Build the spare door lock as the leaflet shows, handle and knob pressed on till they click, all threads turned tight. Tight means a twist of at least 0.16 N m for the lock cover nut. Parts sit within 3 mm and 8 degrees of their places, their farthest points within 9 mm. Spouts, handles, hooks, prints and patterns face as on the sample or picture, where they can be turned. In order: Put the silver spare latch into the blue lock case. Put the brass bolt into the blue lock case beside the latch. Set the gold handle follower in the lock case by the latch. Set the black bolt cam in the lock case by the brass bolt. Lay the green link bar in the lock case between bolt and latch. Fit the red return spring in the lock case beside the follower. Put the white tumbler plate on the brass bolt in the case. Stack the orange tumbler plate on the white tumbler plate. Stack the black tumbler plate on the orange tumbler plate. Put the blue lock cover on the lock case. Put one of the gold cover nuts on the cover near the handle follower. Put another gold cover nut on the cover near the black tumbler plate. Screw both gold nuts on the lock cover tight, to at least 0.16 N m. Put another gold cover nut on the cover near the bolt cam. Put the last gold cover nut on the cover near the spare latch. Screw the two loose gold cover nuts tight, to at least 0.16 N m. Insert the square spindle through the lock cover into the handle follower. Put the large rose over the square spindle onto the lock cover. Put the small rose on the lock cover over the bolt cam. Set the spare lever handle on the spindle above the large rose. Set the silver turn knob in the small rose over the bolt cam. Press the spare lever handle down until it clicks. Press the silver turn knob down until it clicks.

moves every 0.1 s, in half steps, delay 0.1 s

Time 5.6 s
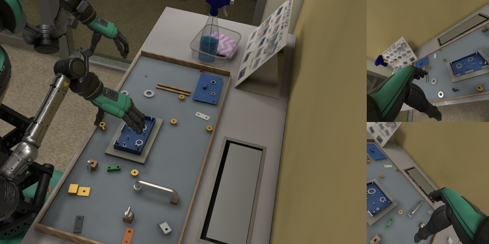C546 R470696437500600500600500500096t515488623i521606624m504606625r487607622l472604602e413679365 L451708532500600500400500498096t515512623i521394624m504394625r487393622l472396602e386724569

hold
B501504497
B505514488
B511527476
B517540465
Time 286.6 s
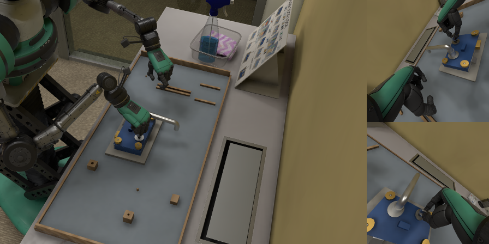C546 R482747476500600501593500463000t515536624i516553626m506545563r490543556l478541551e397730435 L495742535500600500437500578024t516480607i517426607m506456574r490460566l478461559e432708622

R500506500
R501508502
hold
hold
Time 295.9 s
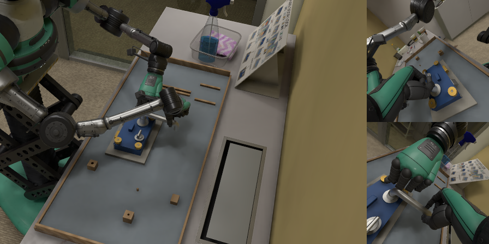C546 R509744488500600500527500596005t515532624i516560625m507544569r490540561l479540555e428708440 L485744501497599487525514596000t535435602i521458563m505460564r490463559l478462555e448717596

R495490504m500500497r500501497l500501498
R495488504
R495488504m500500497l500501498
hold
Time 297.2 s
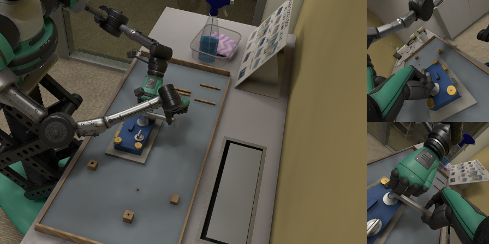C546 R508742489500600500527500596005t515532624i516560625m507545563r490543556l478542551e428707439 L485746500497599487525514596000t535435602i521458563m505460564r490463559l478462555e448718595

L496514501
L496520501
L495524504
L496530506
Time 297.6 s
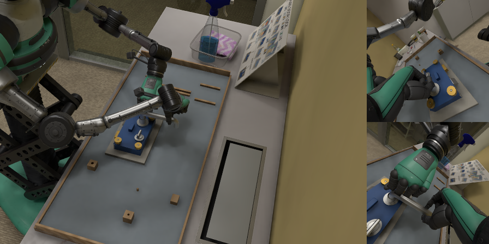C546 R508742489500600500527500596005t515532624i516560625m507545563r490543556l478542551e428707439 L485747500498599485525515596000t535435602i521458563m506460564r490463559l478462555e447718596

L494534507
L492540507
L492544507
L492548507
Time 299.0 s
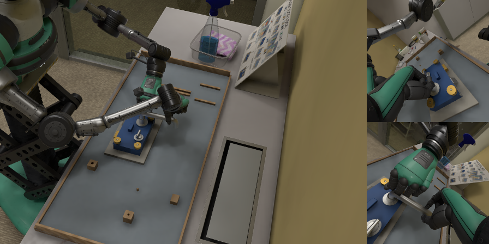C546 R507742489500600500527500596005t515532624i516560625m507545563r490543556l478542551e428708439 L485747500499599483525517595000t535435602i521458563m505460564r490463559l478462555e446718596

Rt500499500i500501500 L500512500
R502496499t500498500i500501500 L502504499
R502482499t500498500i500502500 L504496499
R499464496500502500500t500498500i500502500 L504488499m500500501
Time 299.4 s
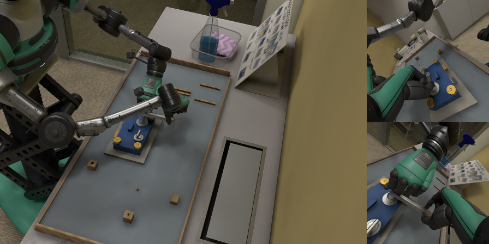C546 R508742489500600500527500596008t515530625i516562626m507545563r490543556l478542551e428708439 L485747501498599485525515596000t535435602i521458563m505459564r490463559l478462555e447718596

R489446487500506500500t500493500i499508500m500500502r500499504l501498502 L501482497
R473436474500512500500t500492500i499509500m500500506l501497503 L497482499m500501499
R452446450500520500500r500498507l500498505 L498488501
R435468426501530502500m500500506
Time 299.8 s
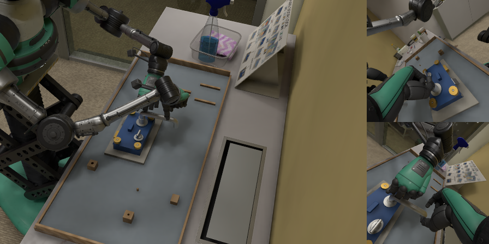C546 R506731487500600500531500595018t515524625i516569626m507545566r490542559l479540553e427706435 L485744500497599486525514596000t535435602i521458563m505459565r490463559l478462555e448717595

R424488415501534502500m500499505r500501503l500500503
R421498412501536502500m500499504r500500502
R421502412501536502500r500500502l501500502
R421504412501536502500r500499502
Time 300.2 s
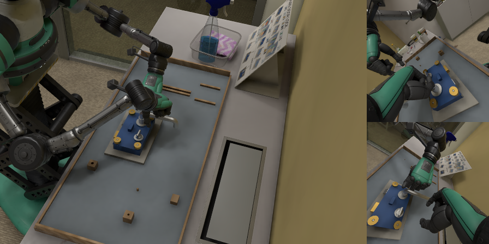C546 R491727470501600500552500585022t515521625i515572626m507544573r490541564l478539557e410712420 L485743500497599486525514596000t535435602i521458563m505460564r490463559l478462555e448717595

R421504412501536502500l500500502
R421504412501536502500m499500501l500500501
R421502412501534502500
R424502415501534502500
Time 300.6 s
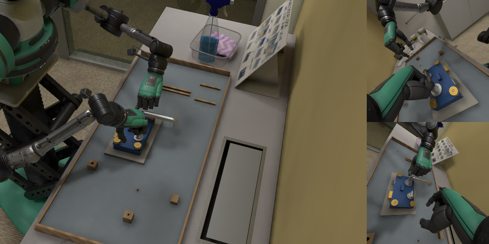C546 R474727452501600500573499569022t515521625i515572626m506543574r490541566l478539559e387712407 L485743500497599486525514596000t535435602i521458563m505460564r490463559l478462555e448717595

R435502428501530502500
R448502440501524502500
R464502460501516502500
R478502474498510501500
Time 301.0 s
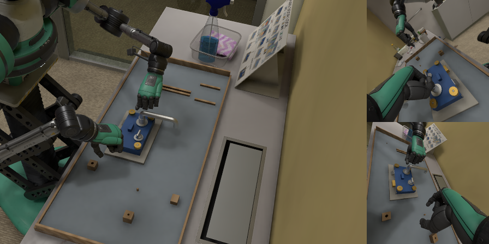C546 R460727437501600500585499552022t515521625i515572626m506543574r490540566l479539559e365704400 L485743500497599486525514596000t535435602i521458563m505460564r490463559l478462555e448717595

R490500489
hold
R500500500501500502500
hold
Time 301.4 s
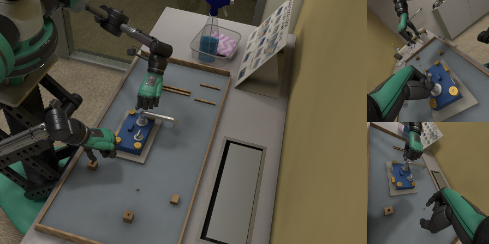C546 R457727434501600500587500548022t515521625i515572626m506543574r490540566l479539559e360703399 L485743500497599487525514596000t535435602i521458563m505460564r490463559l478462555e448717595

hold
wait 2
L499500498
L498500494500492500500
L495500487500480500500
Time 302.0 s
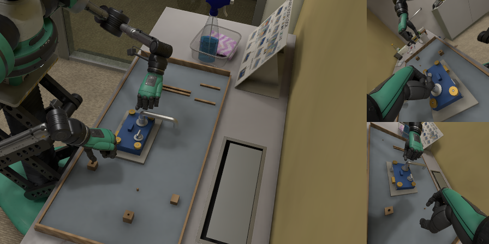C546 R457727434500600500588500548022t515521625i515572626m506543574r490540566l479539559e360703399 L485743500497599487525514596000t535435602i521458563m505460564r490463559l478462555e448717595

L489500476500462500500
L486500467500446500500
L484500461500436500500
L484500457500434500500
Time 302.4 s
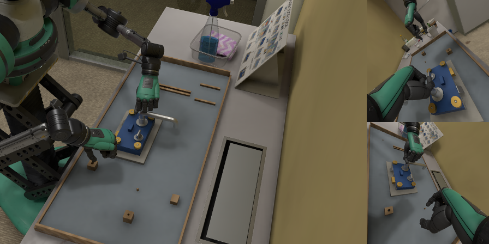C546 R458727434500600500588500548022t515521625i515572626m506543574r490540566l479539559e360703399 L484744496500599487500513599000t535435602i521458563m505460564r490463559l478462555e445719596

L484500457500432500500e467540463
L484500457499432498500e464546447
L484500457499434498500
L487500458499436498500
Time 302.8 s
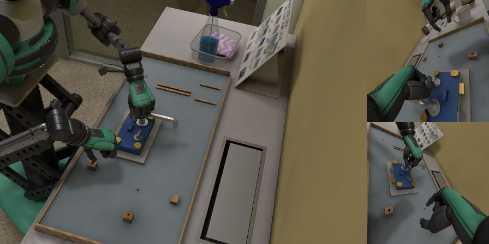C546 R458727434500600500588500548022t515521625i515572626m506543574r490540566l479539559e360703399 L481744487506599488454514588000t535435602i521458563m505460564r490463559l478462555e439727590

L487504464500444500500
L490512472502454499500
R500500500 L493526481502470499500
L496536489502484499500
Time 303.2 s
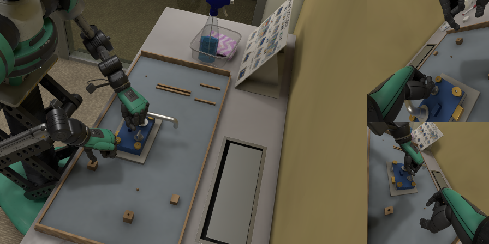C546 R457727434500600500588500548022t515521625i515572626m506543574r490540566l479539559e360703399 L479745480511599491423514563000t535435602i521458563m505460564r490463559l478462555e433733576

L497536497500492500500
L500524500
L500514500
hold
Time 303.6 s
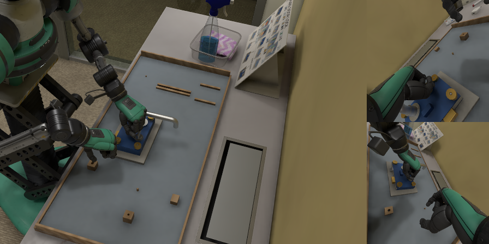C546 R458727434500600500588500548022t515521625i515572626m506543574r490540566l479539559e360703399 L478751478512599492419514556000t535435602i521458563m505460564r490463559l478462555e429735574

hold
hold
L496506501
L494512502502502499500
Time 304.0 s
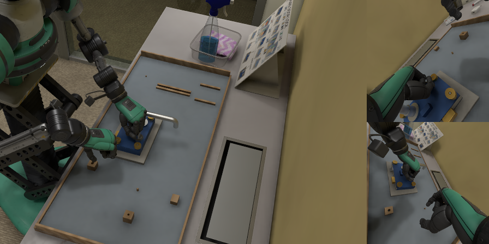C546 R457727434500600500588500548022t515521625i515572626m506543574r490540566l479539559e360703399 L478752478512599492419514556000t535435602i521458563m505460564r490463559l478462555e429735574

L496514501
L499512503
L501510502
L501510502
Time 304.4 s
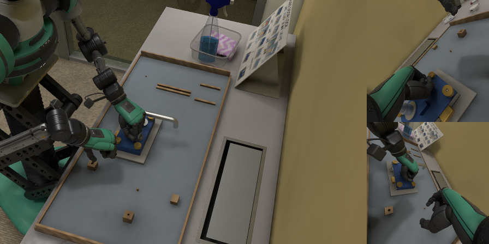C546 R457727434500600500588500548022t515521625i515572626m506543574r490540566l479539559e360703399 L477755479512599493419514557000t535435602i521458563m505460564r490463559l478462555e428735575

L499514503
L499520503
L497526503
L498532505
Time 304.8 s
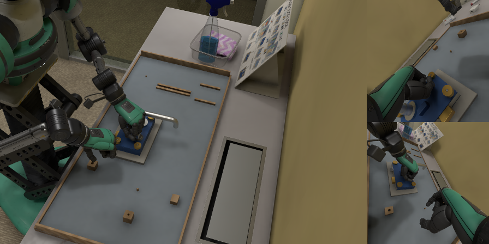C546 R457727434500600500588500548022t515521625i515572626m506543574r490540566l479539559e360703399 L477755478513599492419516557000t535435602i521458563m505460564r490463559l478462555e428735576

L496538506
L496542506
L496546506
L496550506
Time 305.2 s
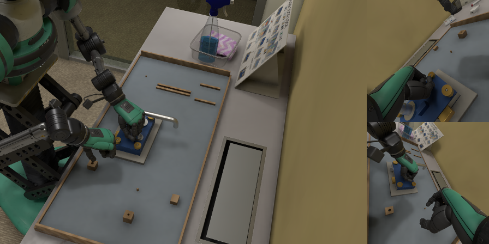C546 R457727434500600500588500548022t515521625i515572626m506543574r490540566l479539559e360703399 L477756478516598490420518557000t535435602i521458563m505460564r490463559l478462555e427735576

hold
hold
L496542506m501500499
L496536506
L498534505
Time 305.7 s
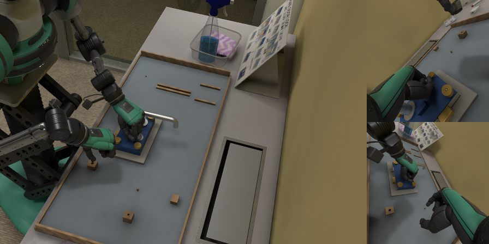C546 R457727434500600500588500548022t515521625i515572626m506543574r490540566l479539559e360703399 L477756478516598490420519557000t535435602i521458563m506460564r490463559l478462555e427736577

Lm500500499
hold
hold
L498528505m499500499
L499522504
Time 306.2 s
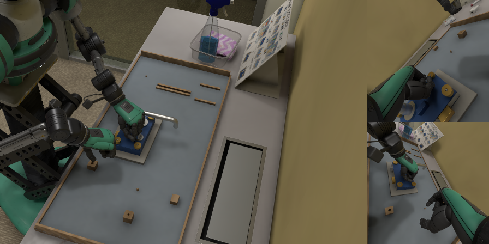C546 R457727434500600500588500548022t515521625i515572626m506543574r490540566l479539559e360703399 L477755478515598491420518557000t535435602i521458563m506459564r490463559l478462555e427736576

L501514502
L501506502
L500498500
L500490500
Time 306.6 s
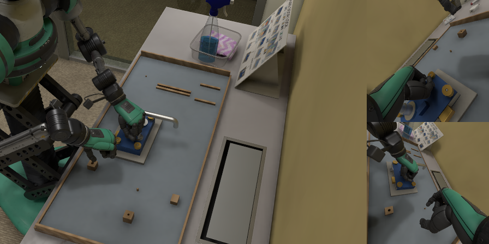C546 R457727434500600500588500548022t515521625i515572626m506543574r490540566l479539559e360703399 L477755478513599492419516557000t535435602i521458563m505459564r490463559l478462555e428735576

L500482500
L500478500
L500474500e512494498
L501466504m500500501
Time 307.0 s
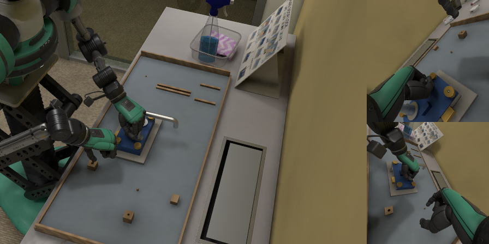C546 R457727434500600500588500548022t515521625i515572626m506543574r490540566l479539559e360703399 L477753479512599493419514557000t535435602i521458563m505459563r490463559l478462555e428735574

L502446518500502500500
L505430537501508502500
L511434564503514503500
L515450586504516505500
